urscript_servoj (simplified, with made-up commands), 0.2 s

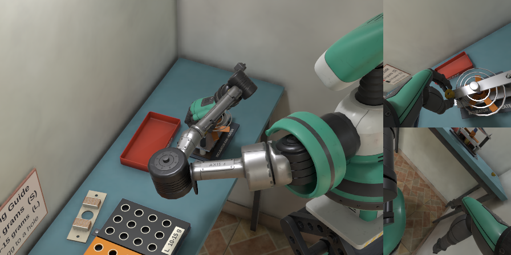R joints -41 42 3 136 43 -45 -25, 262 -200 693, 0 0 -100, 71 71 0, 96, tips 15 -12 123, 21 106 124, 4 106 125, -12 107 122, -28 104 102. L joints 77 57 -71 133 46 -113 108, 435 206 918, 1 0 -100, -72 -69 0, 20, tips 15 -28 124, 24 -63 125, 7 -64 125, -10 -42 56, -22 -42 51. Torso joints 216. Base. Camera -554 939 2123, 59 -41 -70, -57 -82 0
right: servoj([-0.7167, 0.7405, 0.0529, 2.3742, 0.7510, -0.7856, -0.4278])
right: rq_move(0)
right: set_thumb([0.015, -0.012, 0.123])
right: set_index([0.021, 0.106, 0.124])
right: set_middle([0.004, 0.106, 0.125])
right: set_ring([-0.012, 0.107, 0.122])
right: set_little([-0.028, 0.104, 0.102])
left: servoj([1.3377, 0.9908, -1.2380, 2.3263, 0.7942, -1.9655, 1.8797])
left: rq_move(201)
left: set_thumb([0.015, -0.028, 0.124])
left: set_index([0.024, -0.063, 0.125])
left: set_middle([0.007, -0.064, 0.125])
left: set_ring([-0.010, -0.042, 0.056])
left: set_little([-0.022, -0.042, 0.051])
set_torso([0.216])
set_base([0.000, 0.000, 0.0000])

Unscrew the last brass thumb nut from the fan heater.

right: set_ring([-0.013, 0.107, 0.122])
left: servoj([1.3497, 0.9732, -1.2502, 2.3121, 0.8059, -1.9935, 1.9117])
left: rq_move(194)
left: set_thumb([0.015, -0.027, 0.124])
left: set_index([0.024, -0.066, 0.125])
left: set_middle([0.007, -0.066, 0.125])
left: set_ring([-0.010, -0.043, 0.056])
left: set_little([-0.022, -0.040, 0.051])
set_base([0.000, 0.000, -0.0004])
